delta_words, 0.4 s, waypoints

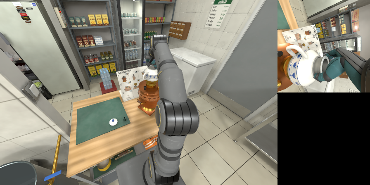R 92 273 576, 39 88 28, -53 -4 85, 48, tips 13 10 104, 17 71 105, 4 72 105. Base. Camera 1559, 0 66 75, 100 0 0

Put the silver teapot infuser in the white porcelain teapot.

R down 1 away 1 tipaway 0 open 5t500497500i500503500m500503500 B500501500
